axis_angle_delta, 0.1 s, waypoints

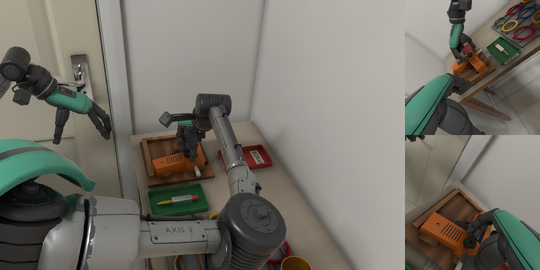R 562 -105 60, -2 -2 -100, 58 81 -3, 38, tips 15 20 125, 24 73 126, 6 74 126, -10 40 66, -21 39 59. L 392 96 129, 0 0 -100, -73 69 0, 96, tips 15 12 123, 21 -106 124, 4 -106 125, -13 -107 122, -28 -104 102. Base. Camera -71 -519 659, 70 41 -58, 53 -85 3

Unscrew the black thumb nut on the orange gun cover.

right position: 0.0 0.2 -0.1; rotation: -0.01 -0.02 -1.00 38.1; gripper: 3.9; thumb: 0.0 0.0 0.0; index: 0.0 0.0 0.0; middle: 0.0 0.0 0.0; ring: 0.0 0.0 0.0; little: 0.0 0.0 0.0
left position: 0.0 0.1 0.0; rotation: 0.00 0.26 0.96 0.8
base: 0.0 0.0 0.0
